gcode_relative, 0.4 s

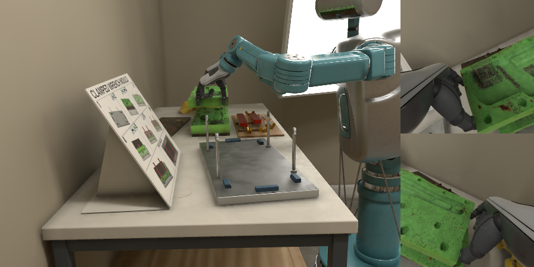R 679 -249 943, -3 32 -95, 100 4 -1, 51, tips 3 4 123, 11 97 125, 6 44 72. L 637 125 940, 5 -32 -95, -98 -21 2, 51, tips 2 -3 123, 11 -95 125, 6 -44 73. Base. Camera 442 1402 1136, 18 -95 -24, -98 -17 -5

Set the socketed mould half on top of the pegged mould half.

T1 G91 G1 X-0.5 Y-0.3 Z-45.8 A0.0 B0.0 C0.0 S51.7
T2 G91 G1 X-0.6 Y-1.2 Z-43.7 A0.0 B0.0 C0.0 S51.8
